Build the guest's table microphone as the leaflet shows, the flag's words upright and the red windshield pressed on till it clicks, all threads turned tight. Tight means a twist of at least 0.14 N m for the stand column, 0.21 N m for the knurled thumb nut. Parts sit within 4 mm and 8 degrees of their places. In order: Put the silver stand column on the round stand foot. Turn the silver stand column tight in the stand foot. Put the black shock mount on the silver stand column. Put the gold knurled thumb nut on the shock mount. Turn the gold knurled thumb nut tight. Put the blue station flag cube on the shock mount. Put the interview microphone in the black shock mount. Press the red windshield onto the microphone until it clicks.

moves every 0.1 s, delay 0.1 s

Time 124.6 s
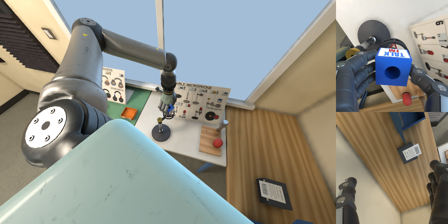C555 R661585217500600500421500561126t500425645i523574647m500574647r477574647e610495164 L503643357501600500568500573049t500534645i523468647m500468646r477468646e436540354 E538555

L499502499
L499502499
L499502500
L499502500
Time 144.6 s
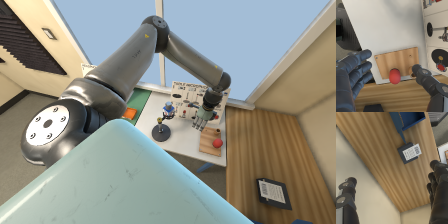C555 R661586217500600500421500561126t500425645i523574647m500574647r477574647e610495163 L555649333499600499555501584072t500546645i523456646m500456647r477456647e490538350 E538555

L549533477501509499500
L548532477500508499500
L545530479500508499500
L543528480501508499500
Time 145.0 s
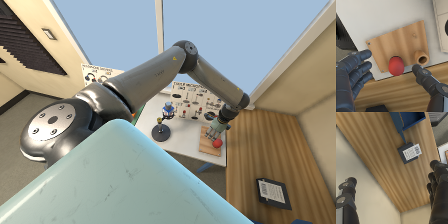C555 R660586217500600500421500561126t500425645i523574647m500574647r477574647e609495163 L576664323499600499565501576072t500546645i523456646m500456647r477456647e512549337 E538555

L534522485501506499500
L524515489501504498500e519523474
L512507494e508516487
hold
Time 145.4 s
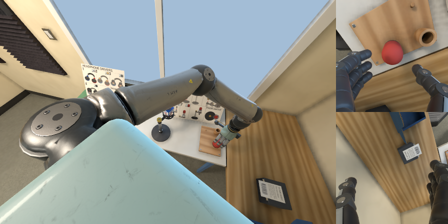C555 R660586217499600500421500561126t500425645i523574647m500574647r477574647e609495164 L590673316500600500571500571072t500546645i523456646m500456647r477456647e526560322 E538555

L498499501500500500500
hold
hold
hold
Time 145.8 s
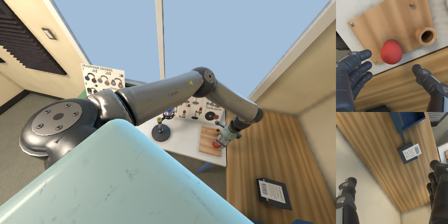C555 R660585217500600500421500561126t500425645i523574647m500574647r477574647e609495163 L591673316500600500571500571072t500546645i523456646m500456647r477456647e527562321 E538555

hold
L497499500
hold
hold
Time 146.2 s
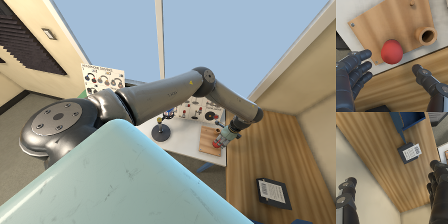C555 R660586217499600500421500561126t500425645i523574647m500574647r477574647e609495164 L590673316500600500571500571072t500546645i523456646m500456647r477456647e526562322 E538555

hold
hold
L498508500
L497517500t500498500i500502500m500501500r500502500
L497521500t500497500r500501500
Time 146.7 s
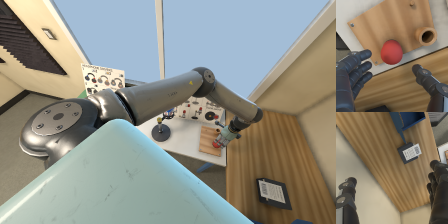C555 R660586217500600500421500561126t500425645i523574647m500574647r477574647e609495164 L590674317500600500571500571072t500546645i523456646m500456647r477456647e526563321 E538555

L498521500t500491500i500505500m500505500r500505500
L498520500t500498500i500501500m500502500r500501500e501523489
L498519500r500501500e500524488
L498518500e500520487
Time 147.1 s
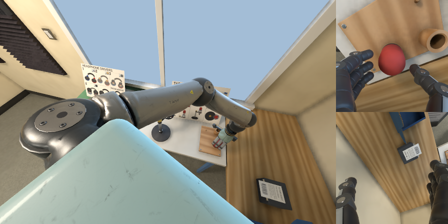C555 R660586217500600500421500561126t500425645i523574647m500574647r477574647e609495164 L590684317500600500571500571064t500541645i523459646m500459647r477459647e527571317 E538555

L498516499t500502500
L498509500
hold
hold
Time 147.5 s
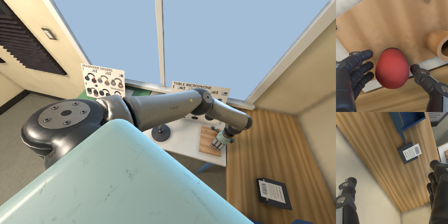C555 R660586217500600500421500561126t500425645i523574647m500574647r477574647e609495164 L590691317500600500571501571066t500543645i523459646m500459647r477459647e527577314 E538555

Lt500498500i500502500m500502500r500502500
Lt500495500i500505500m500505500r500505500
hold
Lt500495500i500505500m500505500r500505500
Lt500495500i500505500m500505500r500505500
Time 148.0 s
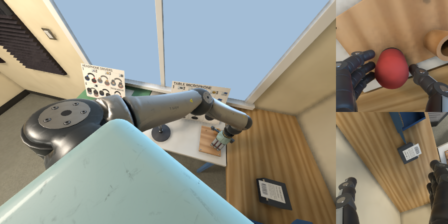C555 R660586217500600500421500561126t500425645i523574647m500574647r477574647e609495164 L590691317500600500571500571059t500539645i523463646m500463647r477463647e527577314 E538555

Lt500495500i500505500m500505500r500505500
Lt500495500i500505500m500505500r500505500
Lt500501500i500505500m500500499r500505500
Lt500501500i500505500r500505500
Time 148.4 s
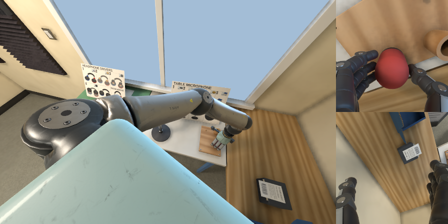C555 R660586217500600500421500561126t500425645i523574647m500574647r477574647e609495164 L590691317500600500571500571053t500536645i523468646m500465647r477468647e527577314 E538555

Li500505500r500505500
Li500505500r500505500
Li500505500r500505500
Li500505500r500505500
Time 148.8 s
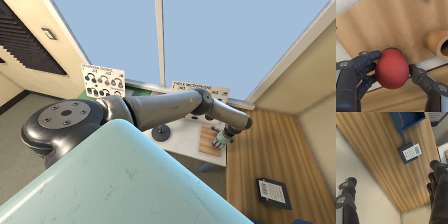C555 R660586217500600500421500561126t500425645i523574647m500574647r477574647e609495164 L590691317500600500571500571055t500537645i523474646m500465646r477474647e527577314 E538555

Li500505500m500500501r500505500
Lt500498500i500501500r500501500
Lt500485497i500505498m500506499r500505498
Lt500473492i500511496m500513497r500511496
Lt500466488i500517494m500517496r500517494
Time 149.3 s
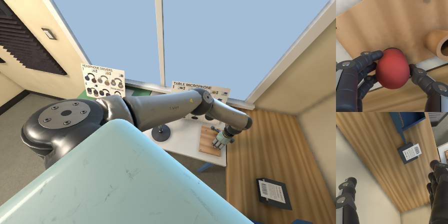C555 R660586217500600500421500561126t500425645i523574647m500574647r477574647e609495164 L590691317500600500571500571052t500536645i523476646m500466646r477477647e527577314 E538555

hold
Lt500468489i500519494m500518496r500519494
hold
Lr500518494
hold
L498497499
L497490500
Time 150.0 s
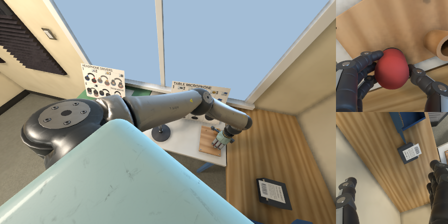C555 R660586217500600500421500561126t500425645i523574647m500574647r477574647e609495164 L590691317500600500571500571050t500534644i523477646m500466646r477478646e527577314 E538555

L493480502
L482471507
L471463512500498500500
L463459516499496500500
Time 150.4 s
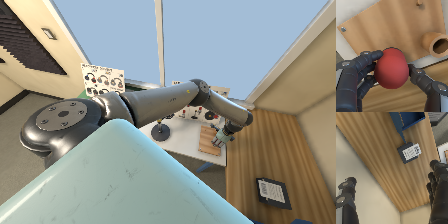C555 R660586217499600500421499561126t500425645i523574647m500574647r477574647e609495164 L586683318500600500571500571050t500534644i523477646m500466646r477478646e523571323 E538555

L457457519499496500500
L455457520499496500500
L454458519499496500500e459468532
L454459519499496501500e457470527
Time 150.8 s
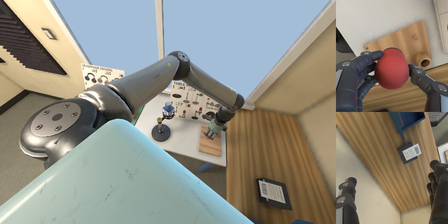C555 R660585217499600500421500561126t500425645i523574647m500574647r477574647e609495163 L570665326501600500566499575050t500534644i523477646m500466646r477478646e506557342 E538555

L455459519499496501500e455473522
L454459521499495501500
L454458521500496500500
L453459520499496500500
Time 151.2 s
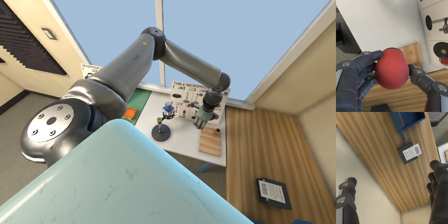C555 R660586217499600500421499561126t500425645i523574647m500574647r477574647e609495163 L551647335501600500562499579050t500534644i523477646m500466646r477478646e484544352 E538555

L455459520499496501500e453467504
L455459521500496501500e454465499
L455459520500496501500e452468495
L455460520499496501500e453471491
